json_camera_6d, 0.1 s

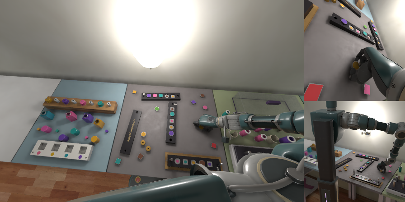R 305 170 779, 0 53 85, -87 -41 26, 13, tips 17 27 106, 18 67 107, 7 43 69, -10 40 60, -21 40 55. Base. Camera 753, 0 -52 -85
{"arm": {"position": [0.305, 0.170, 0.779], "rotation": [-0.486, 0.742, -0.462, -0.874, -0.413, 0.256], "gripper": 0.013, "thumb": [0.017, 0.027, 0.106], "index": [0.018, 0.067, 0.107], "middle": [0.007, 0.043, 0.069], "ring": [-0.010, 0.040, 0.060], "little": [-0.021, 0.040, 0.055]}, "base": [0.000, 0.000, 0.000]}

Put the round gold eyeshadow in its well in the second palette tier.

{"arm": {"position": [0.303, 0.163, 0.768], "rotation": [-0.486, 0.742, -0.462, -0.874, -0.413, 0.256], "gripper": 0.010, "thumb": [0.017, 0.029, 0.106], "index": [0.017, 0.065, 0.107], "middle": [0.007, 0.043, 0.066], "ring": [-0.010, 0.041, 0.059], "little": [-0.021, 0.041, 0.053]}, "base": [0.000, 0.000, 0.000]}
